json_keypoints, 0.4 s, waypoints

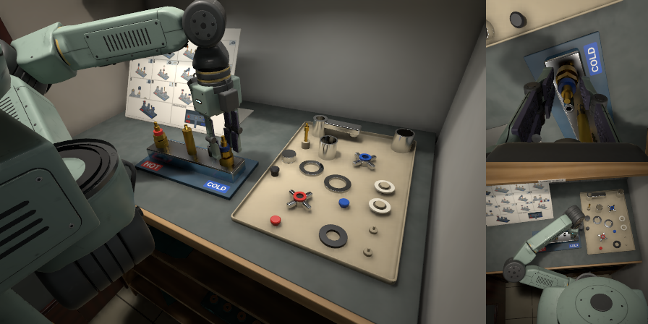R 538 68 88, 0 0 -100, -99 17 0, 35. Base. Camera 190 -288 403, 61 53 -59, 61 -79 -9
{"arm": {"points": [538.4, 67.8, 207.8, 565.4, 63.3, 87.7, 510.9, 72.5, 87.9]}, "base": [0.0, 0.0, 0.000]}

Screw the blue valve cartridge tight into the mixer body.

{"arm": {"points": [538.7, 68.0, 207.5, 556.8, 65.2, 87.4, 519.9, 71.0, 87.5]}}
